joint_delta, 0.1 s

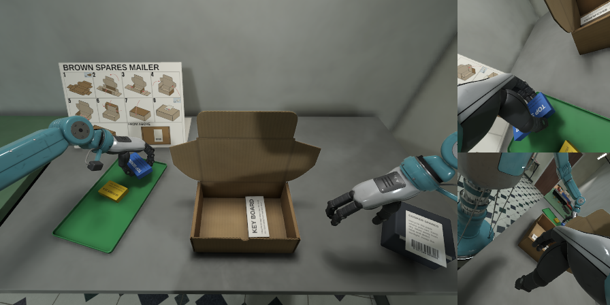R joints 51 72 -53 112 107 -67 -60, 382 -275 942, 0 1 -100, 2 100 1, 76, tips 15 1 125, 21 93 125, 4 93 126. L joints 67 43 -70 66 91 -48 -34, 602 273 864, 1 0 -100, -70 71 0, 45, tips 15 -16 124, 21 -76 125, 4 -76 125. Torso joints 321. Base. Head 0 45. Camera 145 0 1380, 71 0 -70, 0 -100 0

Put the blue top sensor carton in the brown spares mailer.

R500500500500500500500499t500500500i500500500m500500500 L490568510628515463485485t501493499i500504499m500503499 B500500500 E501500
